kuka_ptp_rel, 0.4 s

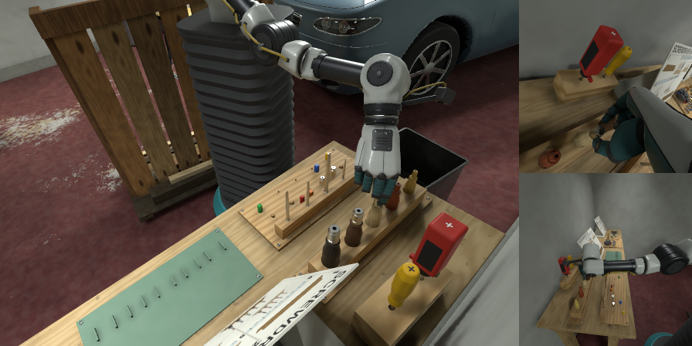R joints 49 14 41 -24 -73 68, 616 -465 139, 4 1 -100, 30 -96 0, 14, tips 15 26 125, 15 67 125, 7 43 73, -10 40 65, -21 39 59. Torso joints 432. Base. Camera 654 -923 598, -43 60 -68, 85 51 -9

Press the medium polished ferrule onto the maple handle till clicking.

PTP_REL {A1 -2.60, A2 -1.31, A3 6.65, A4 -0.39, A5 -4.30, A6 -0.50}
GRIP(13.5)
